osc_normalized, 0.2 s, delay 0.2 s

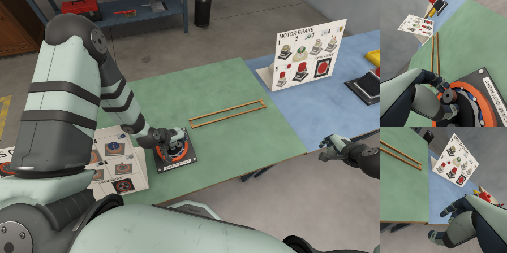R 421 -383 172, 1 0 -100, 98 -18 1, 20, tips 12 16 104, 13 62 105, 5 36 62, -8 34 55. L 388 120 74, 0 0 -100, -82 57 0, 33, tips 12 -16 104, 20 -62 105, 5 -62 105, -8 -34 55. Base. Head 12 60. Camera 120 12 717, 49 10 -87, 21 -98 0

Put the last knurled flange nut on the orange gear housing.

[0.000, 0.000, 0.000, 0.000, 0.000, 0.000, 0.49, 0.000, 0.000, 0.000, 0.000, 0.000, 0.000, 0.000, 0.000, 0.000, 0.000, 0.000, 0.000, 0.021, -0.007, 0.102, 0.000, 0.000, 0.000, 0.19, 0.000, 0.000, 0.000, 0.000, 0.000, 0.000, 0.000, 0.000, 0.000, 0.000, 0.000, 0.000, 0.000, 0.000, 0.000, 0.000, 0.000]
